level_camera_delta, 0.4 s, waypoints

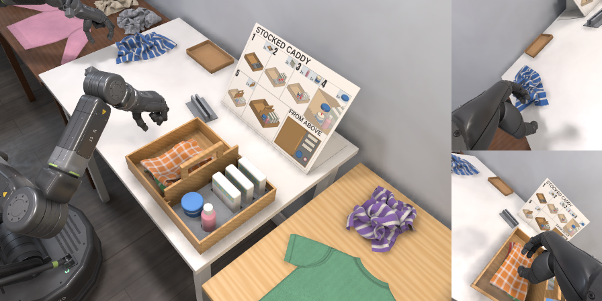R -199 764 758, 0 100 0, 72 0 69, 24, tips 15 27 125, 24 67 126, 6 66 125, -10 41 66, -21 39 60. L -466 845 1287, 0 100 0, -89 0 -45, 48, tips 15 -15 124, 24 -79 125, 6 -78 125, -10 -40 66, -22 -39 59. Base. Camera 1805, 1 76 65, 100 -1 0

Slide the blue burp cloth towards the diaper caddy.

R500500500500500500499t500500500m500500500r500500500l501500499 L560559512501488499499t500500500i500500500m500500500r500500499l500500500 B500500500
